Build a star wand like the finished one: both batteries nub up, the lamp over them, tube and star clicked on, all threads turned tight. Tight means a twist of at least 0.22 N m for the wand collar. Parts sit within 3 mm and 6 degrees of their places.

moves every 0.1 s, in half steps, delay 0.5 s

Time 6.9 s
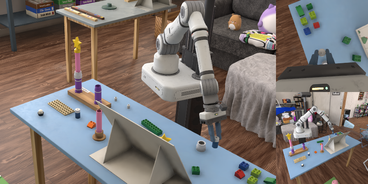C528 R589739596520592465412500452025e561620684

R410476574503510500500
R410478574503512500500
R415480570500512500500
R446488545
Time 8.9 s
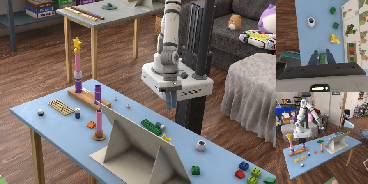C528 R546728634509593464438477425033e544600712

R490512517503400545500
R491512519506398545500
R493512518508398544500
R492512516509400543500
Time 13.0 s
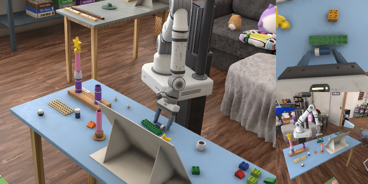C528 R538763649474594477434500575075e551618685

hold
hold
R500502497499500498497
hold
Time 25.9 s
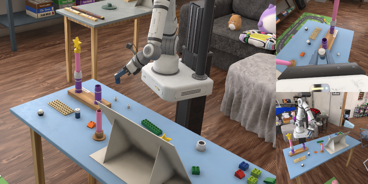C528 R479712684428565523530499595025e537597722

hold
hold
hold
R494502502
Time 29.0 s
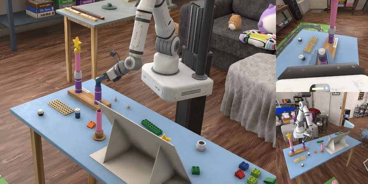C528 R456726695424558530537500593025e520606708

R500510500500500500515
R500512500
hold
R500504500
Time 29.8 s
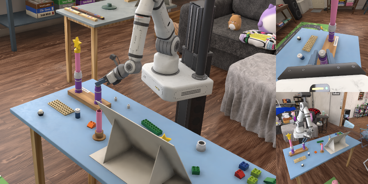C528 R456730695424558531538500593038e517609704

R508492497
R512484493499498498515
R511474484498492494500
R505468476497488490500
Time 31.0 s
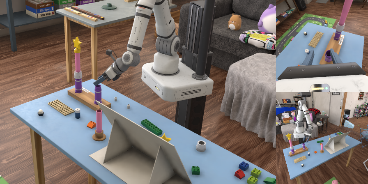C528 R455724685430569519525500597055e522603713

R469546461498482474500
R480554473499486478500
R492550486501490487500
R496538495
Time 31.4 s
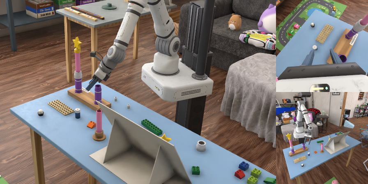C528 R446727674445584506511500599055e516604715

R502524499
R500512500
hold
hold
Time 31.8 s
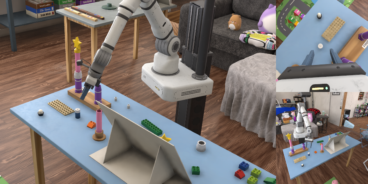C528 R440737667460592500500500600055e506611710

hold
R497510500
R493520498
R486532495
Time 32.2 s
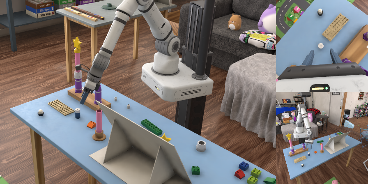C528 R440741666461592499499500600055e503614708

R482538493
R481546494
R480548497
R482540499
R487530499500500500467
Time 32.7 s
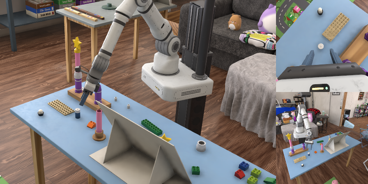C528 R439744666461592500499500600055e501615707

R493518500
R494510499
hold
R500500500
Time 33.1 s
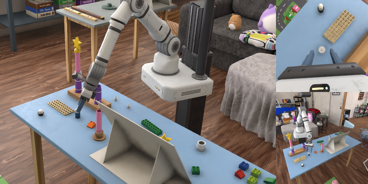C528 R435753665461592500499500600055e496621703

hold
hold
hold
hold
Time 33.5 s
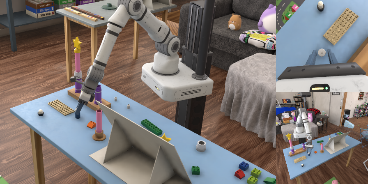C528 R433757665461592500499500600034e493625701

R500490500
R500478500
R501460502
R504446502
R509428506
R517416513500498500500
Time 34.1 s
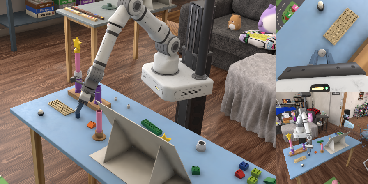C528 R433757665461592500499500600025e493625701

R529410526
R539410536500498500500
R550416545
R558424552500498500500
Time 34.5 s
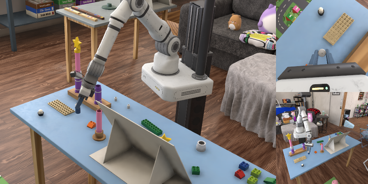C528 R434748665461592500499500600025e496621704

R565434559
R568442562502498499500
R567452560
R564460557
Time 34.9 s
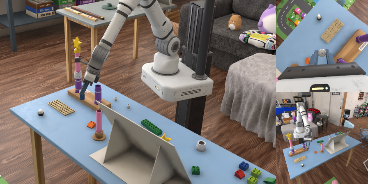C528 R441728672461592499498501600025e510606717

R559476553
R550492548
R533514531
R516528515
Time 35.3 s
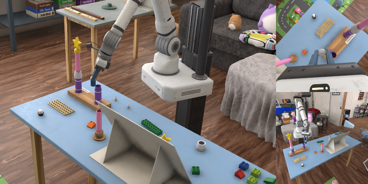C528 R453717682461592498496500600025e521598728

R504532505
R498526501
R498516501
R499510498
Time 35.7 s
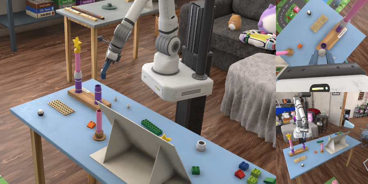C528 R464714693461592498496500600025e534593740

hold
hold
hold
R493500500
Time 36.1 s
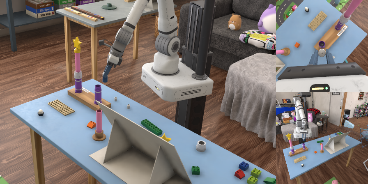C528 R465719694461592499496500600025e531594737

R486504501
R480506500
R477508499
R474506499
R473508500
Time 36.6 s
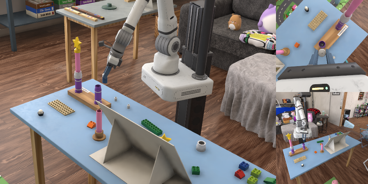C528 R465720694461592499496500600025e530594736

R477508499
R484508499
R492506499
R496504501
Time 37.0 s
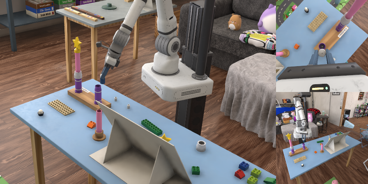C528 R461721694461592499496500600025e527596734

hold
hold
R502500499
hold
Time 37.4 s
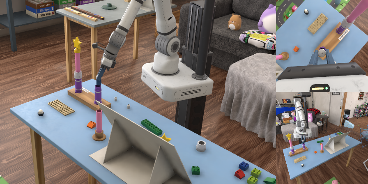C528 R457723693461592499496500600025e524596733

hold
hold
R501504502
R501508502
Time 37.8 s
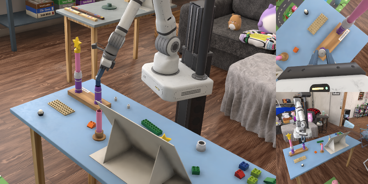C528 R456723693461592499496500600025e523597732

R500510500
R500510500
R500510500
R500510500
R500510500
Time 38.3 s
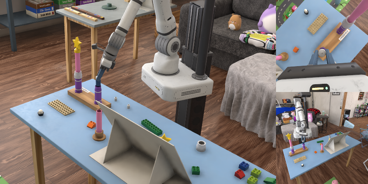C528 R456724693461592499496500600025e523597732

R500510500
R500510500
R500510500
R500512500
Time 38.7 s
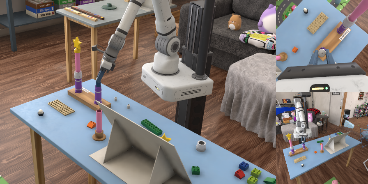C528 R456726693461592499496500600025e521598730

R500512500
R500510500
R500510500498500501515
R500510500
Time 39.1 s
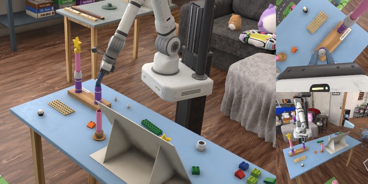C528 R456728693461592499496500600025e520598729

R500510500
hold
hold
hold
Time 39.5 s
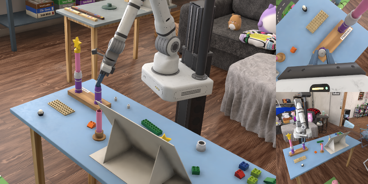C528 R456731693461592499496500600025e518599728

hold
hold
R503492500
R504484499500500500510
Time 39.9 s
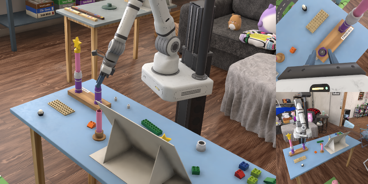C528 R456732693461592498496501600040e517600727

R498472497
R484468492
R461472484
R438480476500498500500
R417492469
R405500466500498500500
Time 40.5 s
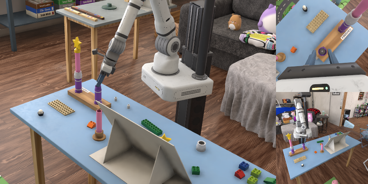C528 R457730693461592498496501600040e518599728

R397508462501496502500
R393514459501496502500
R393518459501494502500
R393520459498494501500
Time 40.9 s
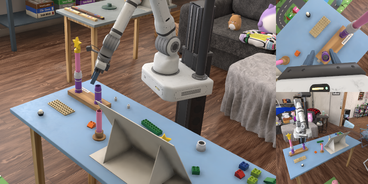C528 R445725688461592498495501600050e515600727

R394524461498494501500
R397528462500496503500
R405534466500496503500
R415540468500496503500
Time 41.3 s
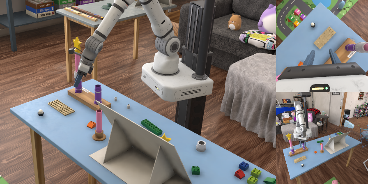C528 R424728680461592497493500600050e501609720

R435546476
R458548484
R481542491498498501500
R493532498
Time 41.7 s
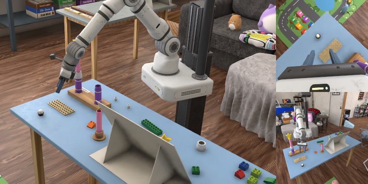C528 R405733673460592496490500599050e490618716

R499520498
R499512498
hold
hold
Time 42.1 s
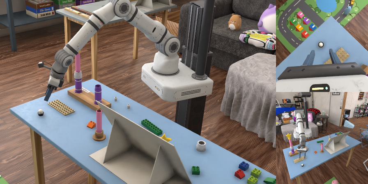C528 R393742669460591495488500599050e480630711

hold
R496508498500500500478
R490516497
R484530495
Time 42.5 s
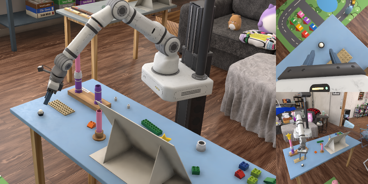C528 R393746668460591494487501599050e478633710

R478536494
R475542493
R476544495
R483538497
R486530498500500500489
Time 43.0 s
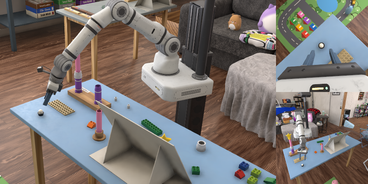C528 R392748668460591494487501599050e477635709

R492518499
R494510499
R497512500500500500497
hold
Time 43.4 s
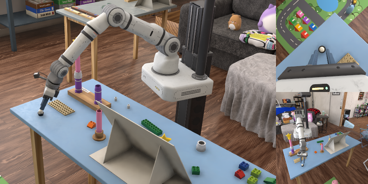C528 R387756667460591494487501599028e472643707

hold
R500502500502500499491
R501490502502500499491
R504478502502500499507
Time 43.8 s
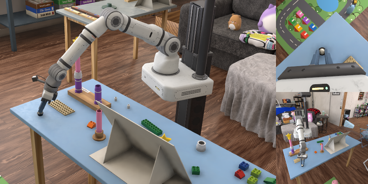C528 R385759666459591494487501599017e470646707

R505468504
hold
hold
hold
